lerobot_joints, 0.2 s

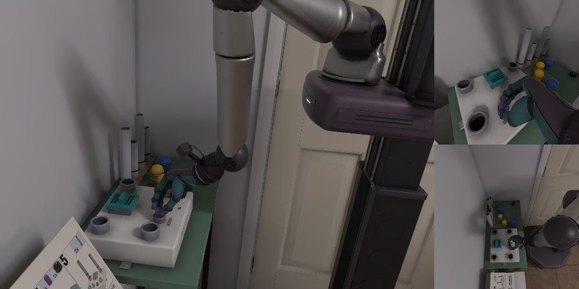R joints -39 78 -8 111 42 -47 62, 475 128 96, 41 32 -85, 61 -79 -1, 15, tips 15 29 124, 24 59 125, 6 59 125, -10 43 56, -22 42 51. Torso joints 842. Base. Camera 295 868 584, 7 -92 -38, -99 -10 8
{"j1.pos": -38.6, "j2.pos": 78.2, "j3.pos": -7.9, "j4.pos": 111.2, "j5.pos": 42.4, "j6.pos": -46.9, "j7.pos": 62.5, "grip.pos": 16, "thumb_x.pos": 15.2, "thumb_y.pos": 28.6, "thumb_z.pos": 124.1, "index_x.pos": 24.4, "index_y.pos": 58.5, "index_z.pos": 125.5, "middle_x.pos": 6.4, "middle_y.pos": 59.0, "middle_z.pos": 125.0, "ring_x.pos": -10.0, "ring_y.pos": 43.2, "ring_z.pos": 55.8, "little_x.pos": -21.6, "little_y.pos": 41.5, "little_z.pos": 51.4, "t1.pos": 842.2, "forward.pos": 0.0, "left.pos": 0.0, "turn_left.pos": 0.0}

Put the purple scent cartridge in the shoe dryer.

{"j1.pos": -38.6, "j2.pos": 78.2, "j3.pos": -7.9, "j4.pos": 111.2, "j5.pos": 42.3, "j6.pos": -46.9, "j7.pos": 62.5, "grip.pos": 0, "thumb_x.pos": 16.2, "thumb_y.pos": 36.6, "thumb_z.pos": 122.1, "index_x.pos": 22.4, "index_y.pos": 51.5, "index_z.pos": 123.5, "middle_x.pos": 6.4, "middle_y.pos": 57.1, "middle_z.pos": 123.9, "ring_x.pos": -10.2, "ring_y.pos": 43.6, "ring_z.pos": 55.5, "little_x.pos": -21.1, "little_y.pos": 41.5, "little_z.pos": 51.4, "t1.pos": 842.2, "forward.pos": 0.1, "left.pos": 0.1, "turn_left.pos": 0.0}
